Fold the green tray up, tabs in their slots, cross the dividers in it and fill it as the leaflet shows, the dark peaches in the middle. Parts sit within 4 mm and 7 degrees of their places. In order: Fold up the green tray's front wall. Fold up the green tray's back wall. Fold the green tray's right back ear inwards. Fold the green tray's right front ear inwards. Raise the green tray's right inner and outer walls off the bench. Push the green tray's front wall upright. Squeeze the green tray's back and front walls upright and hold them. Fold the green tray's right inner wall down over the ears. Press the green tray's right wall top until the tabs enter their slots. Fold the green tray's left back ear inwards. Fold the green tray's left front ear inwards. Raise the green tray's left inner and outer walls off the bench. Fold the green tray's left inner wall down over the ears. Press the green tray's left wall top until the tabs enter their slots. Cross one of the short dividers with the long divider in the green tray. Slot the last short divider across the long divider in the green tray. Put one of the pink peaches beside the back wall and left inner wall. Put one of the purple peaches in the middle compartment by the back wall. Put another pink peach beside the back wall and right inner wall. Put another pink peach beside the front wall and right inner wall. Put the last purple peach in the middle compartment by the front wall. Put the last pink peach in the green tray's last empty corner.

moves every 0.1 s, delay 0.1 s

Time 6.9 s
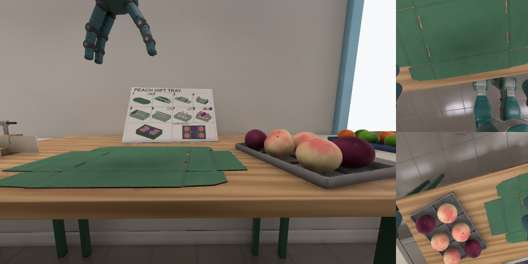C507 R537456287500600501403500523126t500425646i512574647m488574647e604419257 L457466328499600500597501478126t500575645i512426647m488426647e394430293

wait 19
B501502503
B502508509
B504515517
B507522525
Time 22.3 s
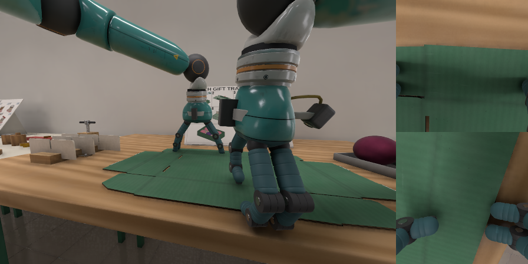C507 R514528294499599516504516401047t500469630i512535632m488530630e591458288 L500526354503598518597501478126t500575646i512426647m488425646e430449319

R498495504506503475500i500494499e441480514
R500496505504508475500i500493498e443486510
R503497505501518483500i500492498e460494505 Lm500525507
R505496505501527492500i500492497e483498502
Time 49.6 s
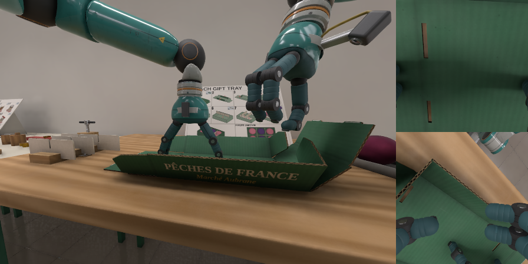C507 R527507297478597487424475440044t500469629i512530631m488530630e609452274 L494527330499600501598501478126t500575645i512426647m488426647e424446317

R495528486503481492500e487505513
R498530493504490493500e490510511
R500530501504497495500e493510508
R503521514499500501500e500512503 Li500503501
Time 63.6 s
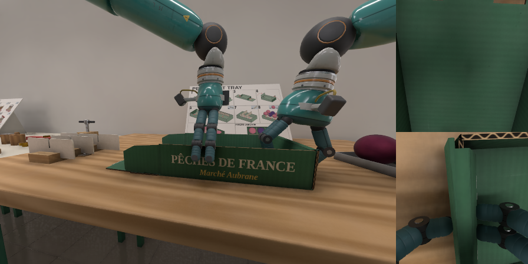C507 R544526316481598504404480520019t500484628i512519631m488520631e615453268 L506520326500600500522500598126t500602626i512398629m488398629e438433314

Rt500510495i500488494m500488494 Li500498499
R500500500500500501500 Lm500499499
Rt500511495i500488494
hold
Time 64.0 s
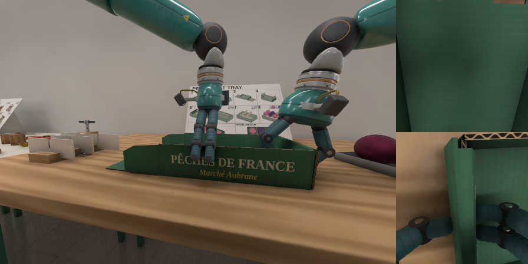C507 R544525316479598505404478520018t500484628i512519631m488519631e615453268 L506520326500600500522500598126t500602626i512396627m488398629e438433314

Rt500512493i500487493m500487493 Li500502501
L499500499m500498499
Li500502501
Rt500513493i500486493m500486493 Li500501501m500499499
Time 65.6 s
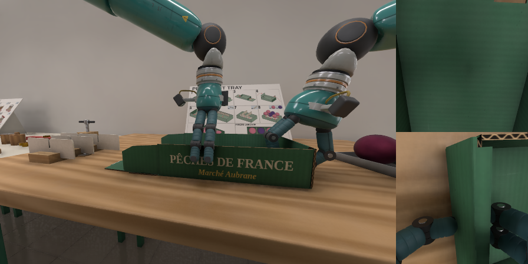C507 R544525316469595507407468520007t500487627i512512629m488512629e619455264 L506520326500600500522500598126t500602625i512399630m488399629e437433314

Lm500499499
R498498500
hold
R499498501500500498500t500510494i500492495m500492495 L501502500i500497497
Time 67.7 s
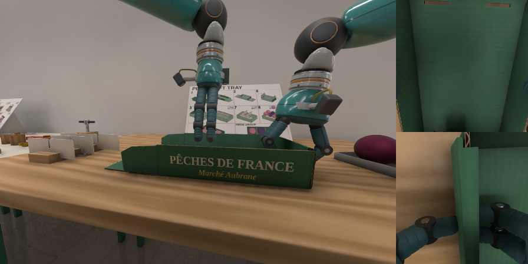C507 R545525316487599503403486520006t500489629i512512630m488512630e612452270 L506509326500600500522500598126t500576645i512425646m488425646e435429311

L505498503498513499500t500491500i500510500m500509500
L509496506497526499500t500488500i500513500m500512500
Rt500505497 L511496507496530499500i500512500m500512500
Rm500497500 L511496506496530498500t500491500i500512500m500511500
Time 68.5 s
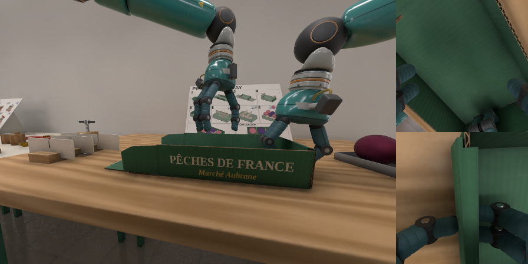C507 R545525316487599503403486520006t500489629i512512630m488512631e612452270 L514506330499600490580507559097t500558646i512443647m488445647e442435315

L517498506495530497500t500499500i500507500m500506500
L520499506495529495500t500498499i500502500m500502500
L526500506494528493500t500499500
L531502506494528492500t500495500i500502500m500503500
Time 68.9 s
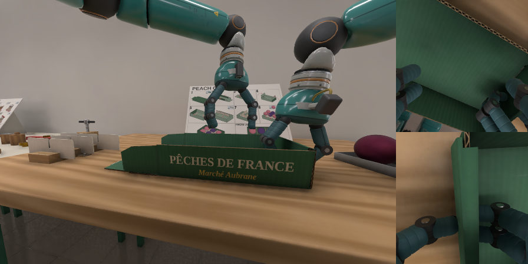C507 R545525316487599503403486520006t500489629i512512630m488512631e612452270 L522505333499598482598504518091t500556646i512449647m488448647e451442317

L531507505494526492500t500498500i500499500m500499500
L526511504495521493500
L515508503497512496500i500498500
L505502501
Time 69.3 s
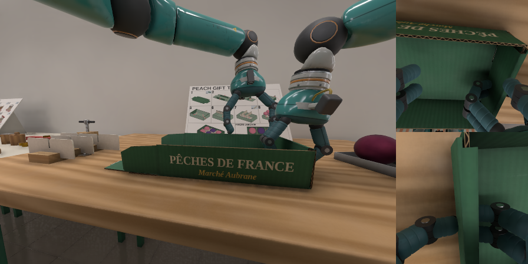C507 R545525316487599503403486520006t500489629i512512630m488512631e612452270 L534508334501596473598494483089t500554646i512448647m488448647e465451317

hold
hold
hold
hold
L501503499500501500500
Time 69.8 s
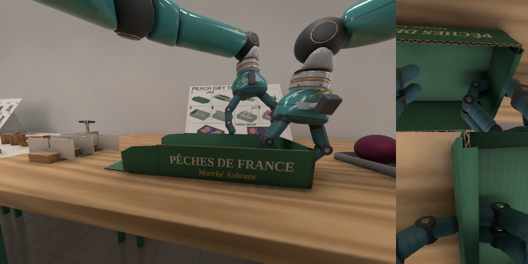C507 R545525316487599503403486520006t500489629i512512630m488512631e612452270 L535508334502596473598493482089t500554646i512447647m488448647e467452317

L502506499
L501509499500501500500
L500510500
L499511501
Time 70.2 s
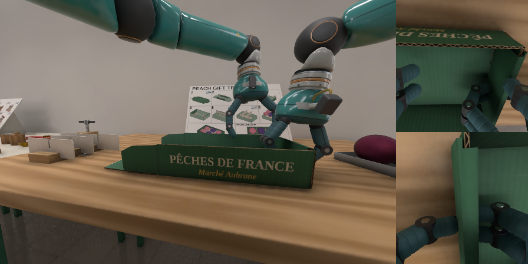C507 R545525316487599503403486520006t500489629i512512631m488512631e612452270 L535511334501596473598493481089t500554646i512447647m488448647e467453317

L498515501
L498514501
R499500500t500506496i500497499 L498513501
Lt500494501
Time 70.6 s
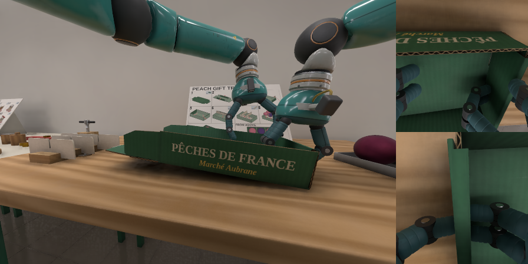C507 R545526316487599503403486520005t500489629i512511630m488511631e613452270 L536512334505596473597489480095t500560644i512447647m488448647e465454318

Lt500492502
Rt500505497i500498499 Lt500491502
Rt500502499i500499500m500499500 L498512501t500490502
Rt500499500i500501500m500501500 L498513501t500488502
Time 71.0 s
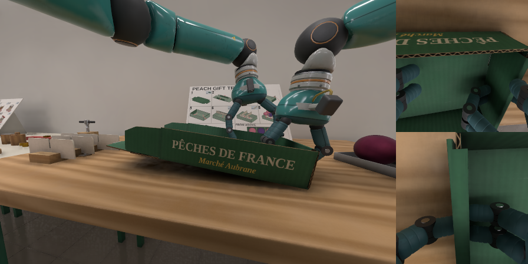C507 R545525316487599503403486520006t500489629i512511631m488511631e613452270 L536512334506596472597488480096t500560644i512447647m488448647e465454318

Rt500498500i500502500m500502500 L497514501t500487502
Rt500497500i500504500m500504500 L496515501t500486502
Rt500496500i500505500m500505500 Lt500485502
Rt500490501i500508500m500508500 Lt500483502
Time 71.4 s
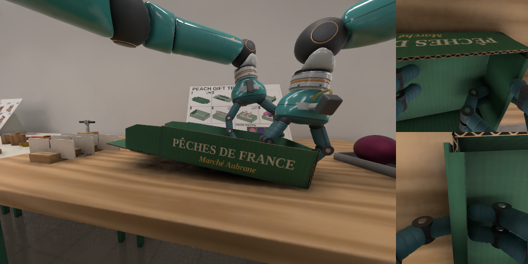C507 R545525316486599503403486520011t500486630i512514631m488514631e613452271 L536513334507596472597487480096t500560644i512447647m488448647e464455318

Rt500492500 Lt500482502
Rt500495500 Lt500481502
Lt500481502
Lt500481502
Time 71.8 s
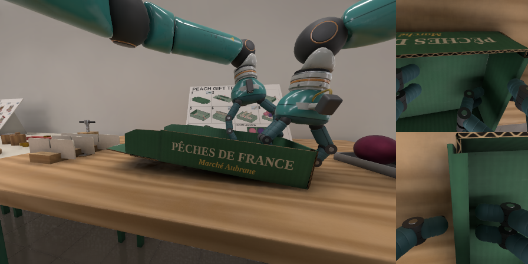C507 R545525316487599503403486520026t500478630i512521631m488520631e613452271 L536512334507596472597487480093t500558645i512447647m488448647e464455319

Lt500481502
L497516501
R501502502
R501502503
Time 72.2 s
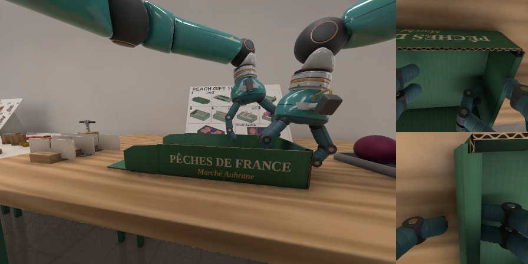C507 R545525316487599503403486520026t500478630i512521631m488521631e613452271 L536512334508596472597486480087t500552646i512447647m488448647e464454319

Lt500487501
hold
Lt500488501
Lt500489501
R501490502499500498500 L497506501
R500469502499501494500 L497486500t500490501e513486493
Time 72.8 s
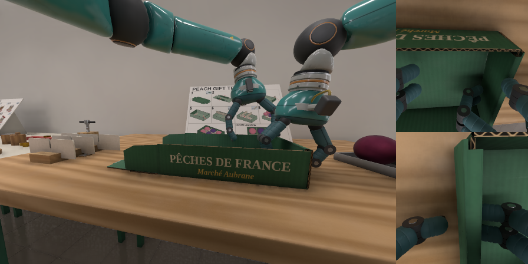C507 R545526316487599503403486520026t500478630i512521631m488521631e612452271 L536512334508596472597487480087t500552646i512447647m488448647e464454319

R498455502499501492500t500492500i500508500m500508500 L491474504501499504500t500489498i500508500m500508500
R496453501498500491500t500486504i500515505m500515505 L481475509503499498500t500494492i500512496m500511496
R486465505498495493500 L471487516503499493500t500497492i500512495m500511495
R470484513499486497500e470491520 L466497521503499490500t500498492i500513487m500513487
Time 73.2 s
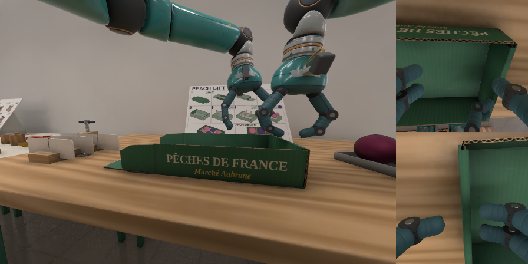C507 R544509317497600501402497521038t500472630i512527632m488527632e607443272 L531504336506596474598489481070t500540644i512453646m488453646e460448318

R461499518500480499500e465499525 L463502523503499489500t500494491i500512487m500512487
R461507518500479500500e465506525 L462503522503499489500t500492495i500500501m500501501
R470518513500484500500e474511519 L463502522504499488500t500491498i500503503m500503503
R484532507500492500500e487517513 L463503522504499488500t500502500i500503496m500503496
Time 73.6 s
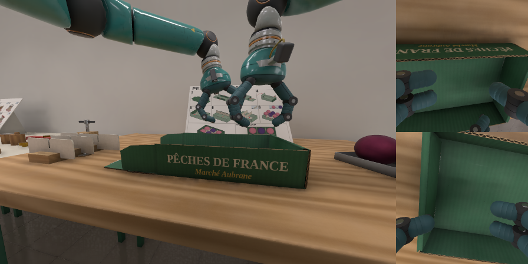C507 R530506323500600500400500495055t500464634i512536636m488536636e593442282 L516503346522595479595474482050t500534634i512467634m488467635e438449320

R495542503t500499501e498521508 L463503522503499488500t500504499i500503493m500502493
R499548501e500523507 L464503522503500488500t500503497m500500494
R500541499e500518505 L463504522503500489500t500498496i500500497m500500497
R500523499e501510502 L463502522503499488500t500496498i500499500m500499500
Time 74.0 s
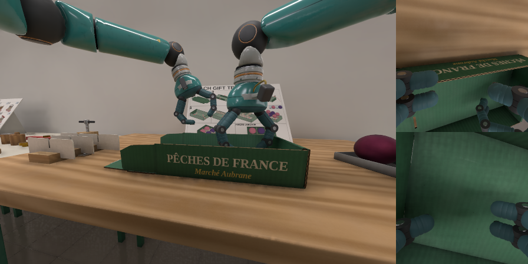C507 R525523325501600500401501488055t500463635i512536636m488536636e589451287 L500504356540590484588457481049t500534633i512469632m488468632e419454318

R500511500 L471502517503499491500t500493499i500506498m500506498
R500511500 L486502509502499496500t500501500i500501499m500501499
R501513500m500501501 Lt500498499i500505498m500505498
Lt500502499i500499500m500499500
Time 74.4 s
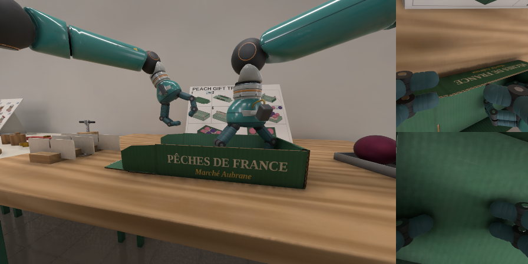C507 R525528325500600501401500488056t500462634i512535635m488535635e589454288 L489505363552585488582447480042t500530630i512471630m488471631e409458315

Rt500501502i500501502m500502502 L500501501
hold
Ri500502502
Rt500502503i500502503m500502503
Rm500503503
L501501503
Rt500502503
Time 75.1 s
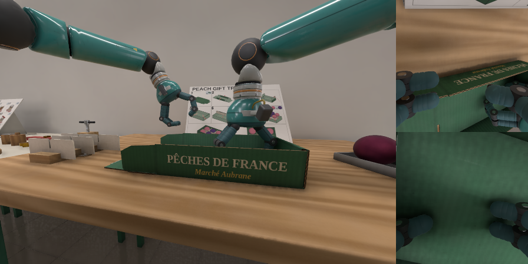C507 R525528325500600501401500488056t500462634i512535635m488535635e589454288 L489505363551585488583447480044t500531629i512471630m488470631e409458315

Ri500502502
Ri500503502
Rt500502502m500503502
L499505501
Rt500502501 L495521501
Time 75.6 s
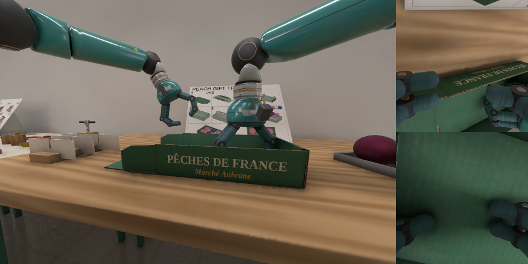C507 R525528325500600501401501488055t500463635i512536636m488535636e589453288 L489505364551585488583447480044t500531629i512471630m488470631e409458315

R500515500m500503502 L490536498499499500500
Rt500502501 L488529486
Rm500504502 L490513473500499500500
L500506466
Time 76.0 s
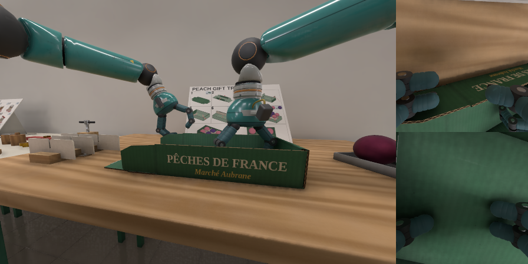C507 R525528325500600501401500488055t500463634i512536636m488535636e589454288 L486516360552585488583447481044t500531629i512471630m488470631e404462313

Rt500503501 L511506463
L521504464e496493496
Ri500503503 L527501470e505493502
L534500487e518498511
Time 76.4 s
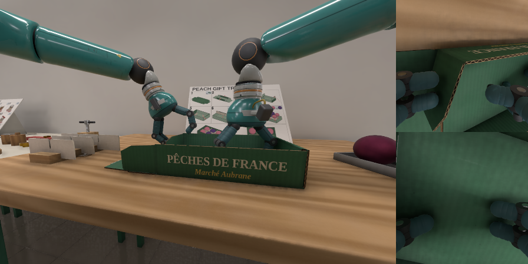C507 R525528325500600501401500488056t500463634i512536636m488536636e589454288 L491517343551585489583447481044t500531629i512470630m488470631e398459310

L537501502e527501516
Rm500505503 L526501509
Ri500504503 L511498508
R500515500t500503501 L497481501
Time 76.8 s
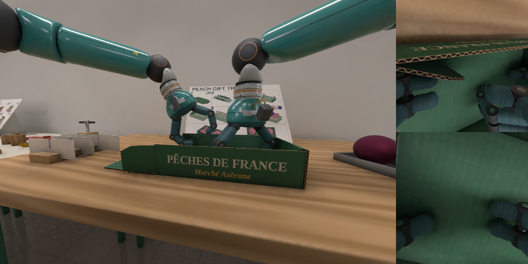C507 R525528325500600501401500488055t500463634i512536636m488536636e589454288 L503517341551585488583447481044t500531629i512469631m488470631e406459314

L488466492i500501500
L481470481
L476483471
Rt500504501 L473494464
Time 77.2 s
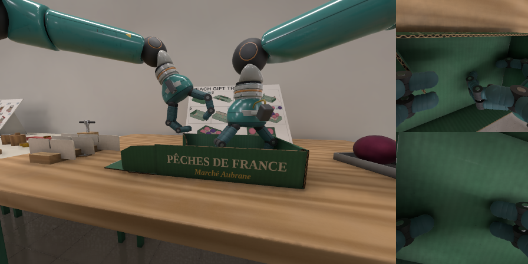C507 R525528325499600501401499488055t500463634i512536636m488536636e589454288 L499506338551585489583447481044t500531629i512470631m488470631e401455311

L471500461
L470503460
Rm500505502 L471503461
L472504462
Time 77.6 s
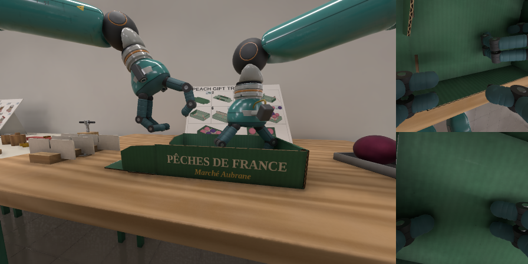C507 R525528325499600501401499488055t500464634i512536636m488536636e589454288 L486505320552585489583447481044t500531629i512470631m488470631e386452298

L474509466
L480522477
L488533492
Rt500503500m500506502 L496526513
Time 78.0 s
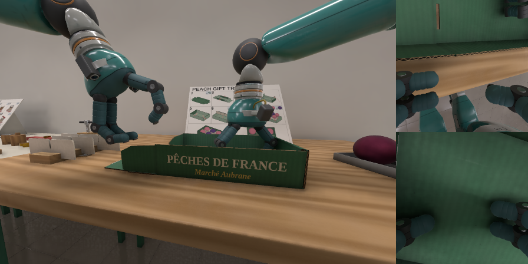C507 R525528325499600501401499488055t500464634i512536636m488536636e590454288 L475510305552585489583447482044t500531629i512470631m488470631e375452284

L503512529e509504516
L514506534e518502526
Rt500502501m500506503 L526504533
L535503528
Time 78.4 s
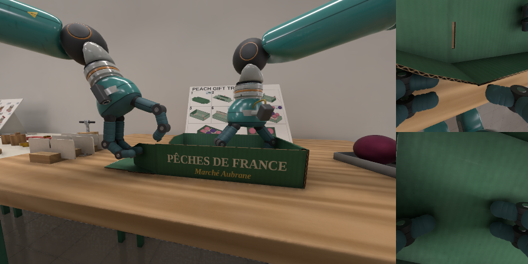C507 R525528325499600501401499488054t500465633i512536636m488535635e590454288 L476517314552585488583447482044t500531629i512470630m488470631e379454290

Ri500505503 L538502520
Rt500501501 L537501502
Rm500507503 L533500486
L521500483
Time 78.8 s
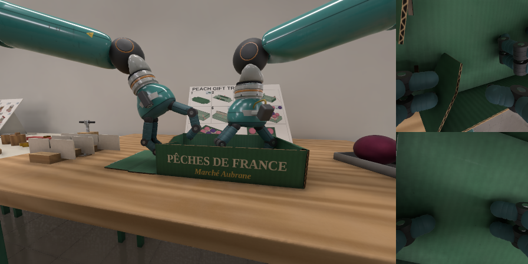C507 R525528325499600501401499488054t500465633i512536636m488536636e590454288 L492517321551585488583447481045t500531629i512470631m488469631e392456304

L507498491m500502500
L498482503
L492468512e495485492
L482474518500498503500e493485490
